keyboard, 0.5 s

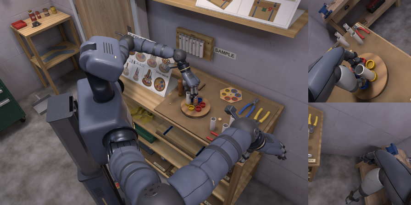R 291 698 421, 0 100 0, 96 0 27, 96, tips 15 -12 123, 21 106 124, 4 106 125, -13 107 122, -28 104 102. L 118 892 943, -3 100 -5, -59 3 81, 21, tips 13 -28 123, 25 -67 126, 6 -61 123, -10 -43 56, -22 -42 51. Base. Camera 1004, -6 70 71, 100 9 0

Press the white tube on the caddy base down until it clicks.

L> a2 r22 s3 i3 l1 z2 thumb 2 0 1 index -1 4 0 middle 1 -2 3 ring 1 2 10 little 1 3 9
